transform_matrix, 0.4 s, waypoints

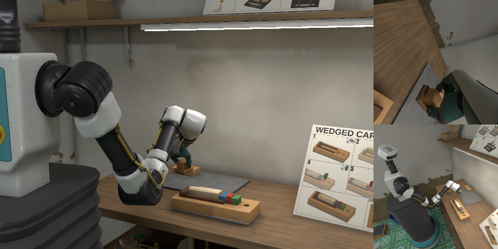R 595 -204 916, 51 -14 -85, 27 96 0, 14, tips 15 27 125, 15 66 125, 7 45 62, -10 43 56, -22 42 51. Base. Camera -807 -702 1374, 92 32 -21, 32 -95 -2
matrix: -0.818 0.271 0.507 0.595 0.231 0.963 -0.142 -0.204 -0.527 0.001 -0.850 0.916; gripper: 0.014; thumb: 0.015 0.027 0.125; index: 0.015 0.066 0.125; middle: 0.007 0.045 0.062; ring: -0.010 0.043 0.056; little: -0.022 0.042 0.051
base: 0.000 0.000 0.000

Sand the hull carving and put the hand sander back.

matrix: -0.788 0.363 0.497 0.663 0.300 0.932 -0.205 -0.149 -0.538 -0.012 -0.843 0.888; gripper: 0.000; thumb: 0.018 0.048 0.118; index: 0.018 0.046 0.118
